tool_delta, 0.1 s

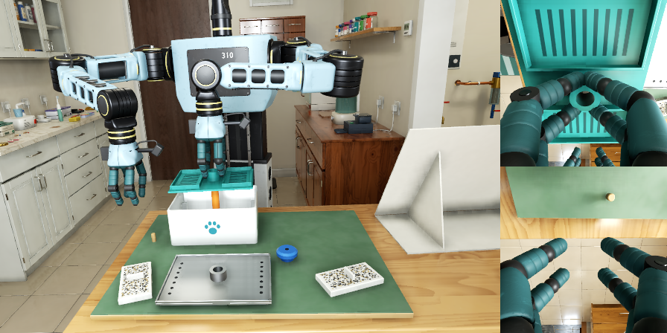R -300 303 784, -1 100 0, -2 0 -100, 32, tips 18 -24 131, 19 25 131, -19 23 131, -19 -24 131. L -98 250 790, -1 100 0, -3 0 -100, 0, tips 19 7 129, 19 -6 129, -19 -10 130, -19 13 130. Base. Camera 416, -1 29 96, 100 4 0

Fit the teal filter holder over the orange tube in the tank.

R500500500500500500501i500500500m500500500r500500500 L501503505500499501500t499492496i500513493m500516492r500483492 B500500500
